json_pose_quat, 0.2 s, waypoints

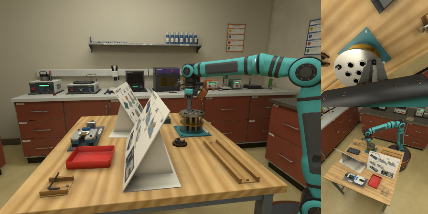R 510 -508 983, -1 0 -100, -44 -90 0, 12. Base. Camera 869 603 1262, -16 -96 -23, -99 16 0
{"arm": {"position": [0.510, -0.508, 0.983], "rotation": [0.000, 0.974, -0.227, -0.004], "gripper": 0.012}, "base": [0.000, 0.000, 0.000]}

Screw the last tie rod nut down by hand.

{"arm": {"position": [0.511, -0.509, 0.983], "rotation": [0.001, 0.973, -0.229, 0.000], "gripper": 0.000}}
